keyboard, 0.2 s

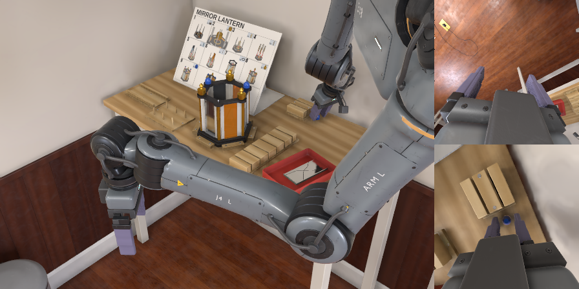R 330 896 1415, -19 93 32, 86 0 51, 34. L -182 671 658, 0 100 0, 5 0 100, 94. Base. Camera 917, -2 58 81, 100 3 0

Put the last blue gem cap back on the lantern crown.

R> f1
